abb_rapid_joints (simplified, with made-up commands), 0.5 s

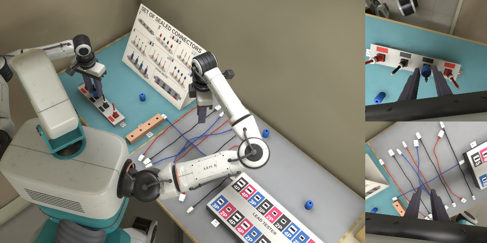R joints 125 64 -98 109 -68 107 -63, 384 -319 194, 0 0 -100, -94 -34 0, 24. L joints 97 33 -92 90 96 -91 -134, 498 154 53, 0 0 -100, 19 98 0, 34. Torso joints 248. Base. Camera -412 -464 1278, 57 15 -81, 26 -97 0
T_ROB_R: MoveAbsJ [125.3,64.4,-98.3,108.6,-67.6,107.4,-63.4], v10, fine, tool0;
T_ROB_R: g_MoveTo 24.0;
T_ROB_L: MoveAbsJ [97.0,33.3,-92.5,90.4,95.8,-91.2,-134.0], v10, fine, tool0;
T_ROB_L: g_MoveTo 33.9;
Set_torso [248.3];
Set_base [0.0,0.0,0.0];

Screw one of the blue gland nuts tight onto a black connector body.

T_ROB_R: MoveAbsJ [125.2,64.4,-98.3,108.7,-67.7,107.3,-63.3], v10, fine, tool0;
T_ROB_L: MoveAbsJ [97.6,33.4,-93.3,90.6,96.3,-90.7,-74.0], v10, fine, tool0;
Set_torso [249.2];
